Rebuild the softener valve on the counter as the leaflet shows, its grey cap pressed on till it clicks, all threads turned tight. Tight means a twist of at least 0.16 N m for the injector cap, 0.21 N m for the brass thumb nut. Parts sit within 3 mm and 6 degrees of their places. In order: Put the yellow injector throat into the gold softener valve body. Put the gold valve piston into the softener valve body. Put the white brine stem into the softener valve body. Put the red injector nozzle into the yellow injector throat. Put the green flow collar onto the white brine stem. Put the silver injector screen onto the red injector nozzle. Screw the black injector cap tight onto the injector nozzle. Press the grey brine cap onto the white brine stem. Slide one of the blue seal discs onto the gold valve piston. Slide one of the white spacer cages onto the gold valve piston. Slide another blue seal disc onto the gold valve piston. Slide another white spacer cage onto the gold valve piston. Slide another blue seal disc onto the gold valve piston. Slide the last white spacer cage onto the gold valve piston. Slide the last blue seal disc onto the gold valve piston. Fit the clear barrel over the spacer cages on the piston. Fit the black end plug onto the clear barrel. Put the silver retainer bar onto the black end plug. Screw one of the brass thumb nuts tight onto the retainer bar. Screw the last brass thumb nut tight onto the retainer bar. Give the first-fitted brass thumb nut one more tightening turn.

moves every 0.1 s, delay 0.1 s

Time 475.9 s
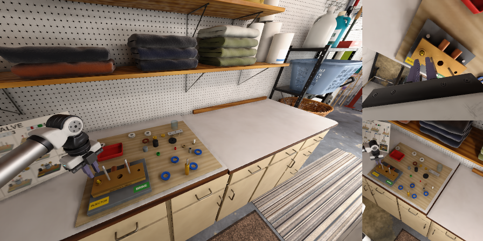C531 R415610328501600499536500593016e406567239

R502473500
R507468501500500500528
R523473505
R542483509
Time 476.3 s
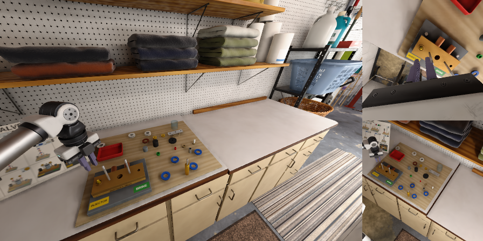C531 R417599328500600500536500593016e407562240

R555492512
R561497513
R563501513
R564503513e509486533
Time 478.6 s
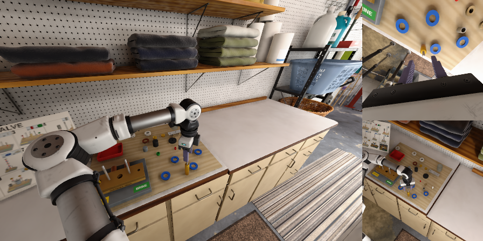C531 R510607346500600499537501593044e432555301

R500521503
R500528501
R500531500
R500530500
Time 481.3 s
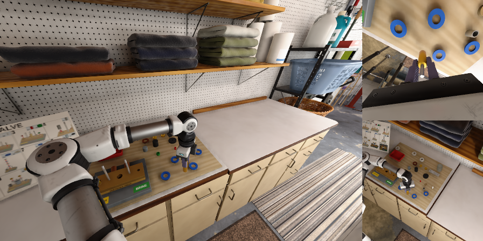C531 R506618346500600499537501593021e429561301

R451467492
R447469492
R446469492
R446469491
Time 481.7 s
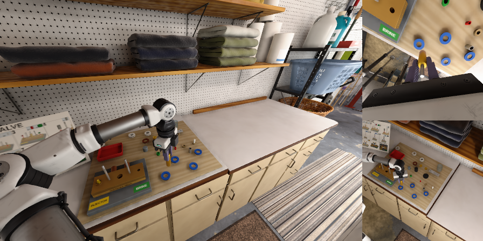C531 R485603343500600499537501593021e419557285

R446470491
R446470491
R445471491
R444476491e495490466
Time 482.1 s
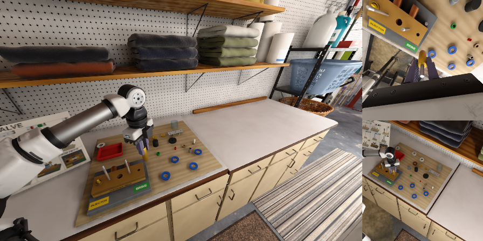C531 R462590339500600499537501593021e413556269

R444483491e497488466
R451499492e495500473
R461518494e493513481
R474537497e492519485
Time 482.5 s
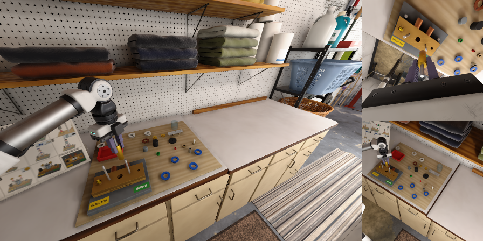C531 R439587336500600499537501593021e410555256

R486546499e495510486
R494542499e497505489
R497532499e497508493
R499524499
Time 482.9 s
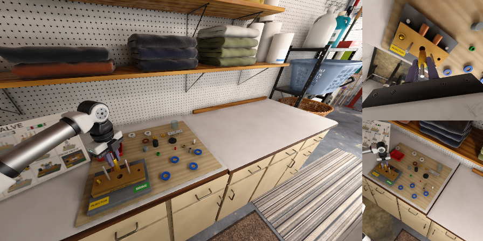C531 R434605335500600499537501593021e408560250

R500518499
R500509500
hold
hold
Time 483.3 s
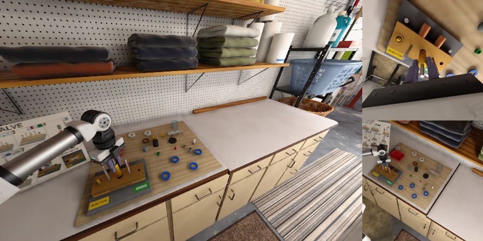C531 R433611335500600499537501593021e407563249

R501499500500501500500
hold
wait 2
R500501500
R500503500
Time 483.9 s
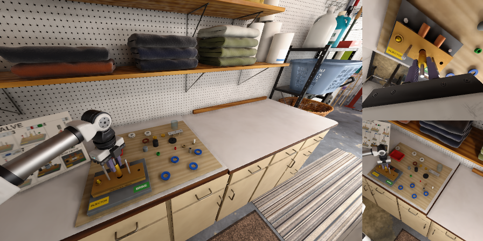C531 R433611335500600499538501592021e407563249

R500504499
R500505499
R500505500
R500505501
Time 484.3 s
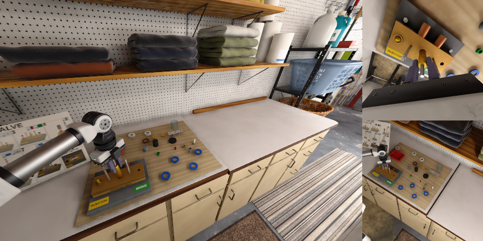C531 R434613335500600499538501592021e407564249

R500505500
R500506500
R500505500
R500505500500501500500
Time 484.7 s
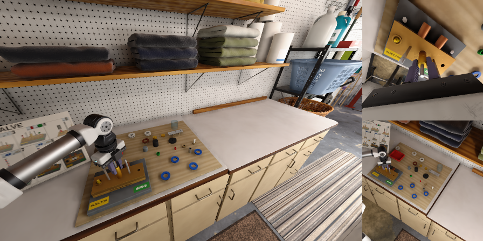C531 R433615335500600499538501593021e407565249

R500503500
R500501500
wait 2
R500500500500500500510
R500500500500500500509
hold
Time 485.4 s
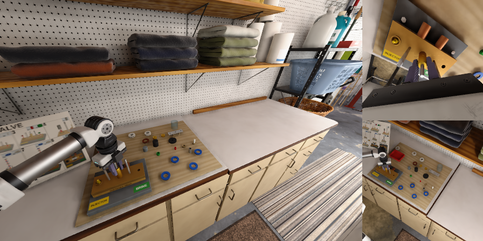C531 R433617335500600499539501592021e406566249

hold
hold
hold
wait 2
R500493500
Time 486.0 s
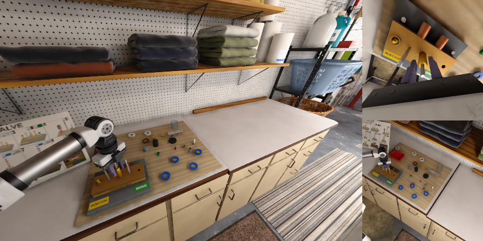C531 R433617335500600499539501592030e406566249

R500483500
R500469500
R501460501501500500504
R509462507
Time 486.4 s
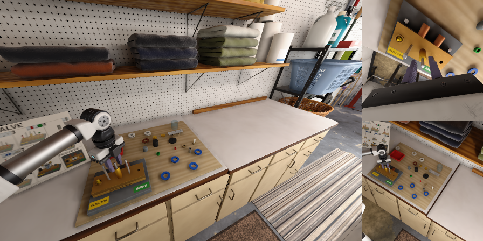C531 R433607335500600499539501592030e407563249

R519471515500499500500
R533485526
R544497534499499500500
R550506538500498500500
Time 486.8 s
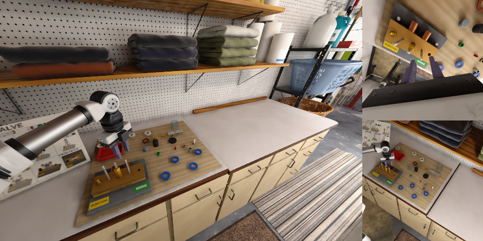C531 R444597343500600500538500593034e410556258

R551511539
R550515538501498500500
R549517538
R549518538500499499500
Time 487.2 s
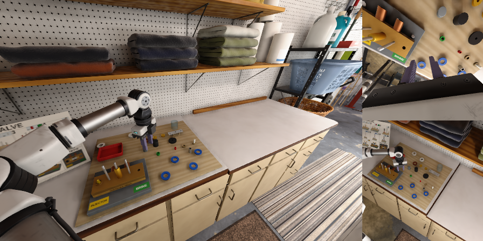C531 R468603362500600500535501594034e421554286

R550519538500499499500
R550519538501498500500
R549518538
R549518538501498500500
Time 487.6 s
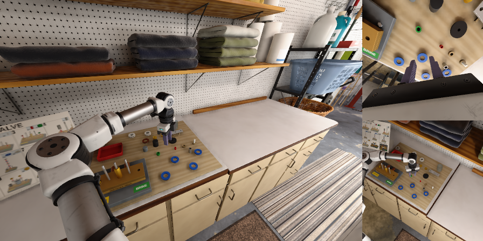C531 R487609376500600499533501594034e431557301

R549519538
R548520538501499500500
R548519537501499500500
R545519535501498500500
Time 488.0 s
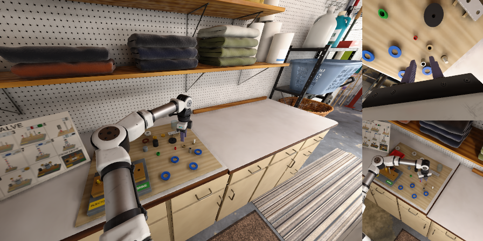C531 R509617392500600499531501595034e450562319

R540518531
R528515523
R516511514
R506506506
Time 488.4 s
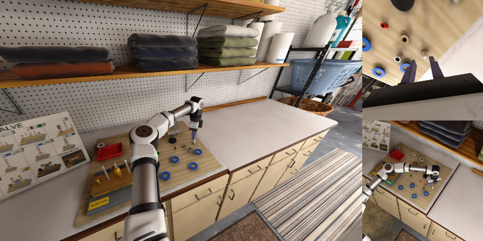C531 R524624403500600500530500595034e471568329

R501502502
R500501501
hold
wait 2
R499506500
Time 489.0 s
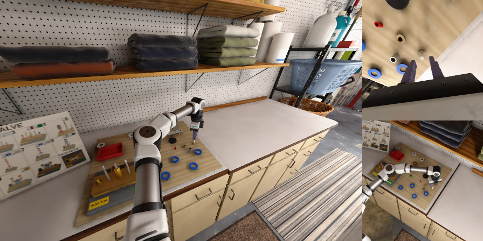C531 R525625404500600500530500595034e473569330

R499513500
R499517500
R500515500
R500508500
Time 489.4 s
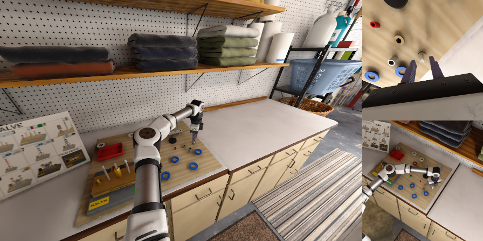C531 R525629404500600500530500595034e472572330

hold
hold
hold
R500500500500500500466
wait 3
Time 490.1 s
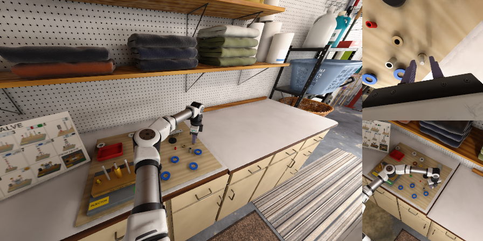C531 R525631405500600500530499595034e472573330

hold
hold
hold
hold
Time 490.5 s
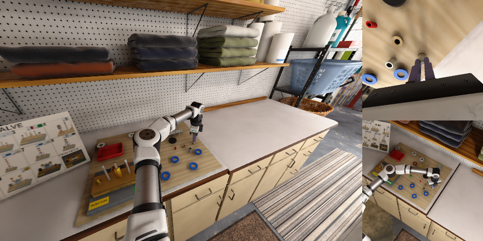C531 R525631404500600500530500595011e472573330

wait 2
R500493500
R498485499
R489479491
R478477481500501500500
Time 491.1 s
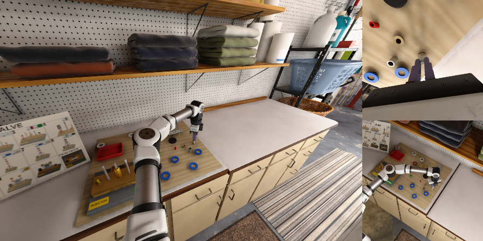C531 R524627404500600500530499595011e469569329

R465480471
R456486463499501499500
R452490460499502499500e445485466
R452491459499502500500
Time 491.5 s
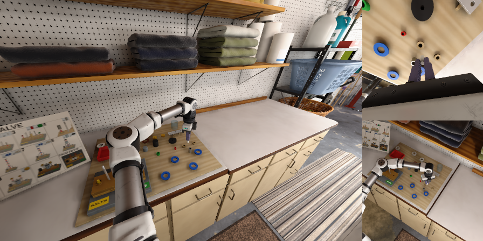C531 R511620393500600501531499595011e454565322

R452491459
R452492459499501500500
R451492459499502500500
R451491459499502500500
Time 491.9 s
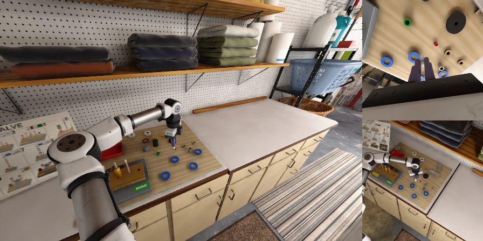C531 R490617375500600501533499594011e433559304

R452491459499502500500
R452492460
R453493461499501500500
R455495463499502500500
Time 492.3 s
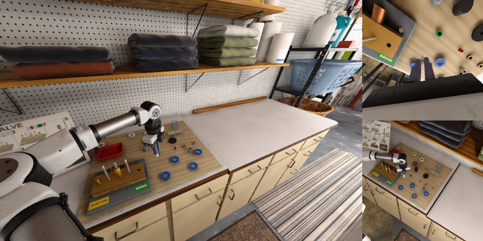C531 R467613356500600500536499593011e415557277

R464501469
R474507478
R485513488
R493515495
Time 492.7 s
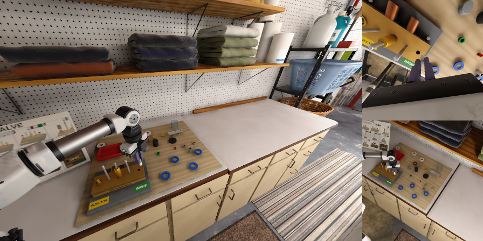C531 R453613345500600500537500593011e411559265

R498510498
hold
hold
hold
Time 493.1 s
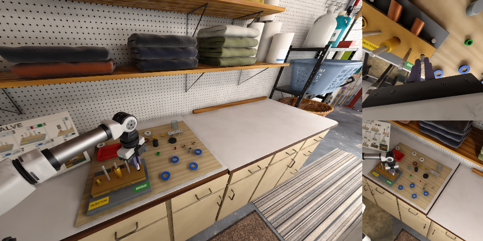C531 R452617343500600500537500593011e410561263

hold
R500501500
R500503500
R500505500
R500506500
R500506500
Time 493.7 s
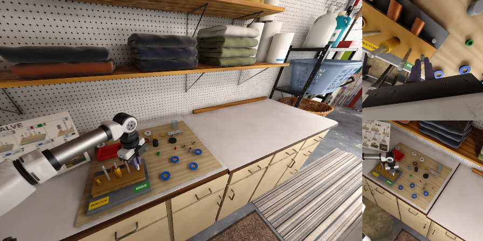C531 R452618343500600499537500593011e409561263

R500505501
R500505501
R500505500
R500506500
